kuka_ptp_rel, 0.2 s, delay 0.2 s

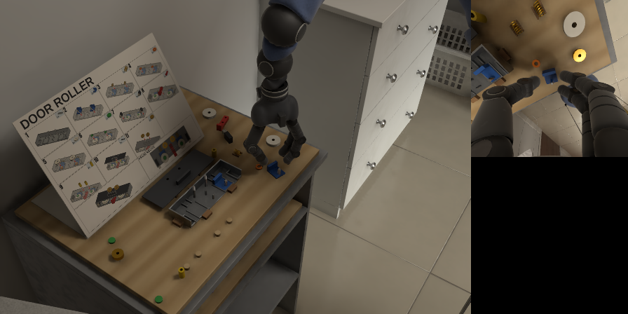R joints 17 132 -60 133 -37 13 -53, 267 -676 69, 0 7 -100, -95 32 2, 34, tips 0 -29 176, 15 28 178, -15 28 178. Torso joints 625. Base. Camera 956 56 1023, -44 -57 -69, -79 61 0

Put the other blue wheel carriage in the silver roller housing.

PTP_REL {A1 -0.25, A2 -1.04, A3 -0.57, A4 -0.25, A5 0.28, A6 -1.07, A7 -0.20}
GRIP(37.3)
